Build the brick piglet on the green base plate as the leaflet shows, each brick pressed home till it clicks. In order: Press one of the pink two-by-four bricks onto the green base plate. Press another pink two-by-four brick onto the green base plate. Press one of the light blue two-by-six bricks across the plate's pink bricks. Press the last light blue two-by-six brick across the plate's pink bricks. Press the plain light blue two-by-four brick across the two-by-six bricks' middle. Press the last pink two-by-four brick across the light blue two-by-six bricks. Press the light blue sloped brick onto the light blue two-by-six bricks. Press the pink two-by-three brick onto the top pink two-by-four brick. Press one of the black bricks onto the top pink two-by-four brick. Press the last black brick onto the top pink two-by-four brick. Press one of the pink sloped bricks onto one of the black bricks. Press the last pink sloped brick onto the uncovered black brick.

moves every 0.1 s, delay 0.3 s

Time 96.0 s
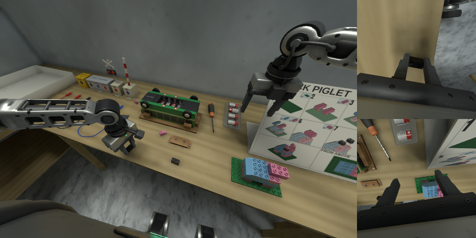C546 R562568327501600500598499478078e607515270 L444611312500600500450500413031e381536284 E512546

R456482519500496501500 L509469499500488500500
R456482519500496501500 L518463499500477500500
R455483520500496500500 L531468499500471500500
R457487519501496500500 L541477499499470500500
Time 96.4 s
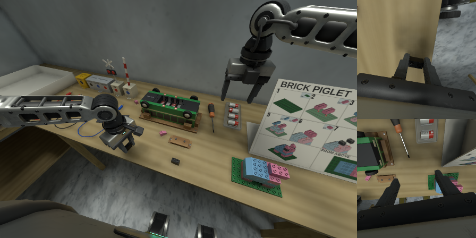C546 R541559336500600500599500484078e589510283 L446603312500600500457500410031e381534284 E512546

R466497515501496500500 L546484498499470500500e535500537
R478505510 L548489498500469500500e540499536
R490506505500499500500 L549493498500469500500e542501533
L547497498500470499500e543502528
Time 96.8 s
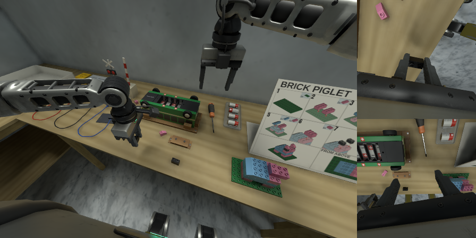C546 R523554343500600500600500490078e571508290 L462592312500600500499500400031e392533296 E512546

L536504498500476499500e533507518
R500499500 L522509499500483499500e521509509
L510508499500490499500e511504504
Le502501501
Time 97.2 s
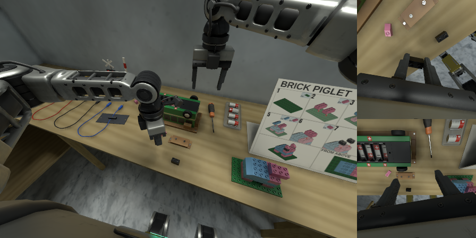C546 R520556345500600500600500491078e568509291 L480591311500600500539500408031e408534308 E512546

hold
hold
hold
hold
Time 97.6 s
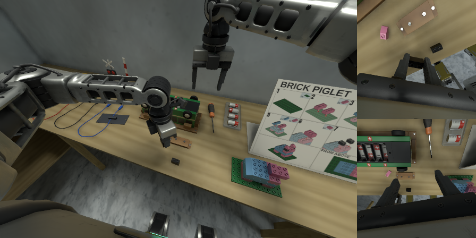C546 R520556345500600500600500491078e568509291 L483593311500600500547500412031e411536310 E512546

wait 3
B500500495
B502500482
B504500465
B505500449
R502500500 B506500439
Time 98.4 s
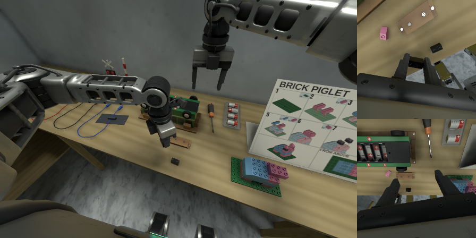C546 R520556345501600500600499491078e568509292 L483593311501600500547499412031e411536310 E512546

L501500500 B506499437
B506499443
B505500455
R499500500 B503500472
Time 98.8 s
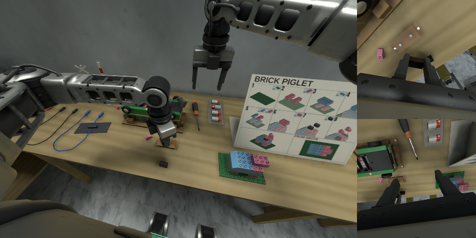C546 R521556345500600500600500491078e568509291 L483593311500600500547499412031e411536310 E512546

R498500500500500500500 L498500500 B501500489
R498500500
hold
hold
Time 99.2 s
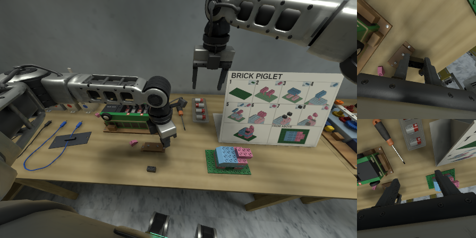C546 R521556345500600500600500491078e568509291 L483593311500600500547500412031e410536309 E512546

hold
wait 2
L512498499500495500500
L526496499500489500500
L540494498500483500500
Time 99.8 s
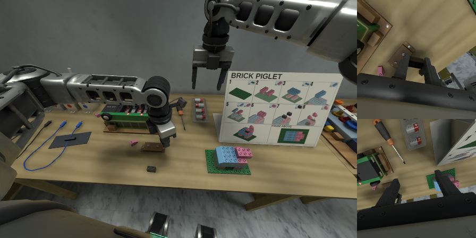C546 R520556345500600500600500491078e568509291 L483593311501600500547500412031e410536309 E512546

L549493498500479500500
L554492498500477500500
L555492498500477500500
L555492497501477500500e554494503
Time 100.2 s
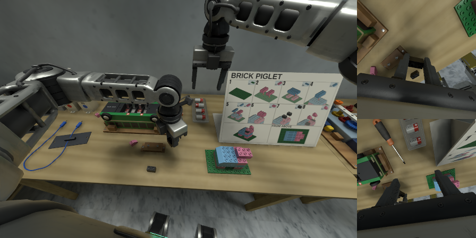C546 R520556345500600500600500491078e568509291 L495592311500600500563499422031e426537315 E512546

L554492497501476500500
L554492498500476499500
L555492498500477499500
L555494498501477499500
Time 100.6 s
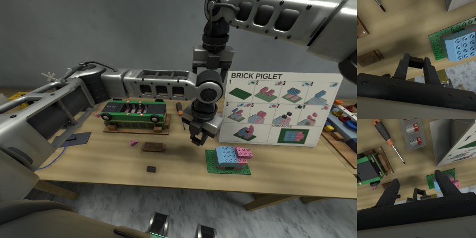C546 R520556345500600500600500491078e568509291 L519588310499600500585500448031e450535317 E512546

L552498497501477500500
L541505498500481499500
L527510500500486499500
L513508501
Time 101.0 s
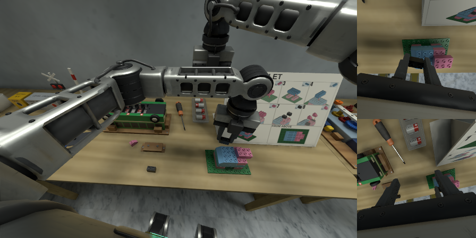C546 R520556345500600500600500491078e568509291 L539586309500600500597500476031e468534313 E512546

L504503501501498500500
hold
L499500500500500500500
L499501500
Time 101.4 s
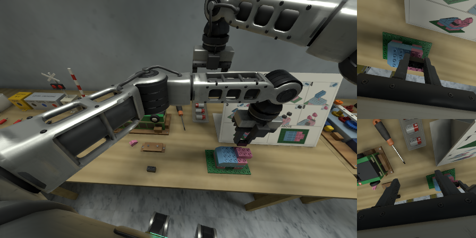C546 R520556345500600500600500491078e568509291 L552588309500600500600500497031e480535307 E512546

L499505502
L499509503499499500500
L500512502
L500513500
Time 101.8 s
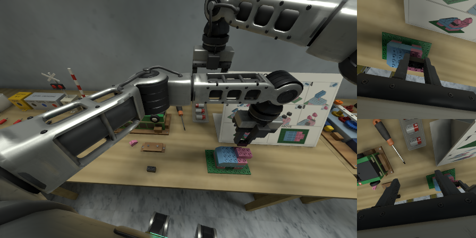C546 R520556345500600500600500491078e568509291 L552589309500600500600500497031e480536307 E512546

L500512499
L500509499
hold
hold
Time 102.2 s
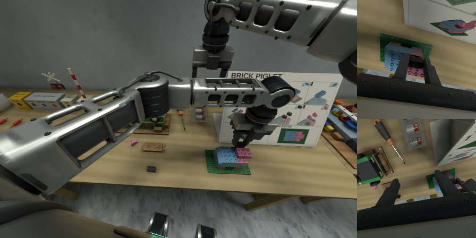C546 R520556345500600500600500491078e568509291 L552593310500600499600500498031e480538307 E512546

hold
L501502498e500498500
L502502497e500496500
Le500498500
hold
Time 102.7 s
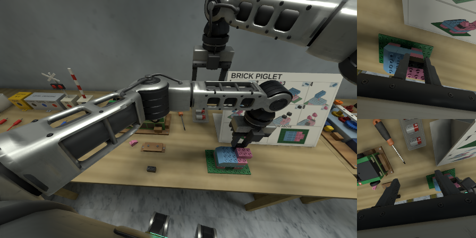C546 R520556345500600500600500491078e568509291 L552595310500600499600500498031e480539307 E512546

L500504499
L500508500
L500512500
L500513500
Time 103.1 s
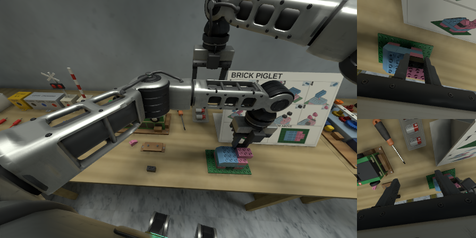C546 R520556345500600500600500491078e568509291 L552595309500600499600500498031e480538306 E512546

L500514500500500500500
L500513500
L500508500
L500503500
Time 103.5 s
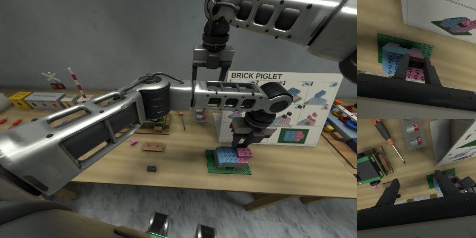C546 R520556345500600500600500491078e568509292 L553596309500600500600500498031e481538307 E512546

L500501500
hold
hold
hold
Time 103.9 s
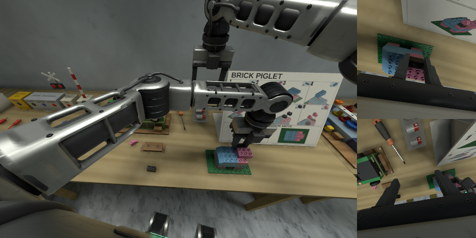C546 R520556345500600500600500491078e568509291 L553595309500600500600500498031e480538307 E512546

R500500500500500500472 L500501500500500500515
hold
hold
hold
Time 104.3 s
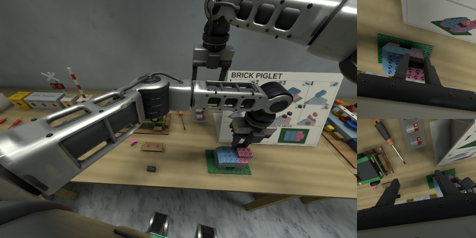C546 R520556345500600500600500491078e568509291 L552595309500600500600500498031e480538307 E512546

hold
L500500500
L500498500
L500488500
L497477500500501500500
L483473502500504500500
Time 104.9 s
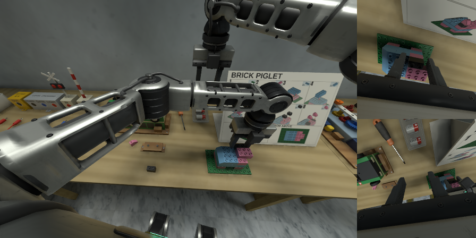C546 R520556345500600500600500491050e568509291 L552596309500600500600500498046e480538306 E512546

L466476504500507500500
L453487507500509500500
L447498507500511500500e448500518
L444505507499511501500e445502514
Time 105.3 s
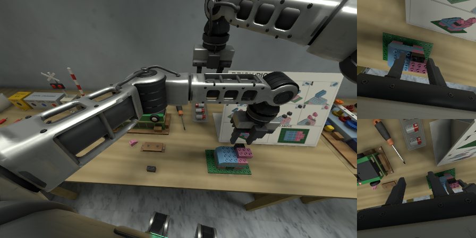C546 R520556345500600500600500491050e568509291 L548586310500600500600500494046e473534311 E512546

L444508506499510501500e446504509
L444508506499510501500e444503505
R499501499 L444508507500511500500
R494505494 L444507507500511500500
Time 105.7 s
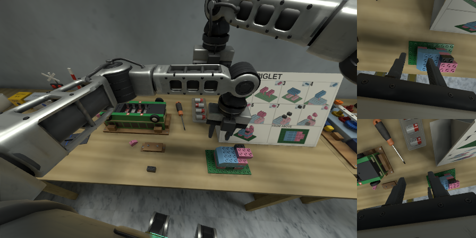C546 R520556345500600500600500491050e568509291 L528585312501600500598500481046e456535316 E512546

R487510487 L445507507500510501500
R479517477 L445507507500510501500
R472521471 L445508506499510501500
R469524468 L445507506499510501500
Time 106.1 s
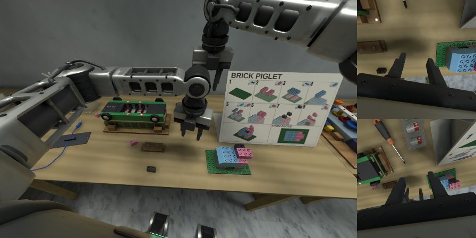C546 R519557344500600500600500491050e568509291 L504588314501600500594499466046e432536316 E512546

R469524468 L445506507500510500500
R469524468 L445507507500510500500
R469524467 L445507507500510501500e456494468
R469524467 L445509507500511501500e460491466
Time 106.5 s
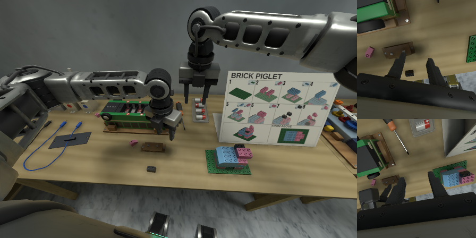C546 R507567331500600500600500491050e568513292 L478592317500600499587500451046e403536305 E512546

R470524468 L449512507500510500500
R469524468 L461515505500508500500
R469524468 L474517503500506501500
R470524468 L488511501500504501500
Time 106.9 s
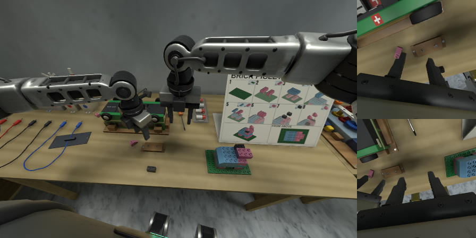C546 R494577316500600500600500491050e561516294 L454595320500600500578500438046e386534290 E512546

R470525468 L497504501
R470526469 L500500500
R473528472
R481526480
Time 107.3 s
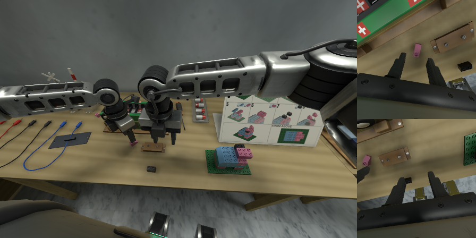C546 R483586304500600500600500491050e553520295 L445600321500600499573500432046e383534286 E512546

R489521488
R495512495
hold
hold
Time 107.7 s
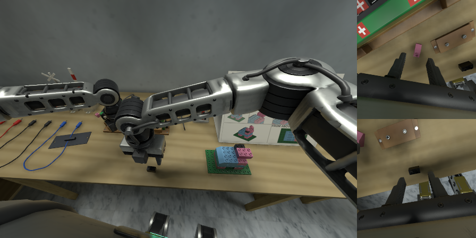C546 R472598293500600500600500491050e542526295 L445601321500600500573500432046e383534286 E512546

hold
R500506500
R500513499
R500519499500499500500
